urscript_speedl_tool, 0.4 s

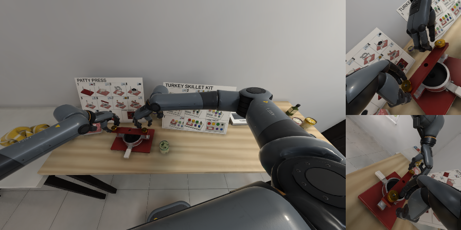R -159 520 389, 0 100 1, -100 0 -9, 31, tips 16 22 123, 26 69 124, 6 71 124, -14 43 56. L -331 521 376, 2 100 -1, -40 0 -92, 33, tips 17 -22 124, 26 -71 124, 6 -71 125, -13 -40 65. Base. Camera 644, 0 75 67, 100 0 0

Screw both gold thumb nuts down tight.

speedl(in_tool([-0.003, -0.002, -0.002, -0.01, -0.01, -1.57]), a=5) # right
rq_move(174) # right
set_thumb([0.000, 0.000, 0.000]) # right
set_index([0.000, 0.007, 0.000]) # right
set_middle([0.000, 0.000, 0.000]) # right
set_ring([0.000, 0.000, 0.002]) # right
speedl(in_tool([0.002, -0.007, -0.001, 0.01, 0.00, -1.57]), a=5) # left
rq_move(169) # left
set_thumb([0.000, 0.000, 0.000]) # left
set_index([0.000, 0.000, 0.000]) # left
set_middle([0.000, 0.000, 0.000]) # left
set_ring([0.001, 0.001, 0.003]) # left
set_base([-0.002, 0.000, 0.007])
